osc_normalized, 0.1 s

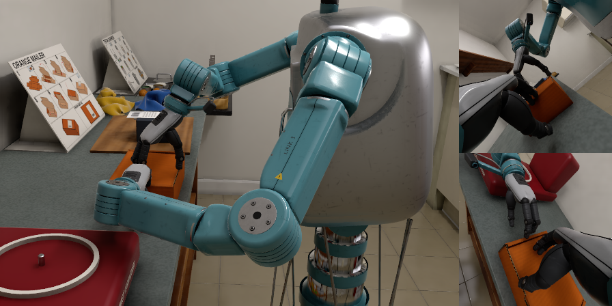R 429 49 890, -11 -7 -99, 83 55 -13, 65, tips 15 6 124, 21 87 125, 4 86 126. L 447 148 857, 9 -62 -78, -10 77 -63, 59, tips 15 -7 125, 21 -87 125, 4 -75 125. Base. Camera 157 1103 1317, 10 -94 -33, -99 -12 4

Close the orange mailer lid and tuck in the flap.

[0.004, -0.006, 0.009, 0.000, 0.000, 0.000, -0.40, -0.001, -0.010, 0.000, 0.002, 0.016, 0.001, 0.009, 0.009, -0.001, -0.002, 0.000, 0.007, 0.000, 0.000, 0.000, -0.26, 0.000, 0.000, 0.000, 0.000, 0.018, 0.000, 0.000, 0.082, -0.004, 0.000, 0.000, 0.000]
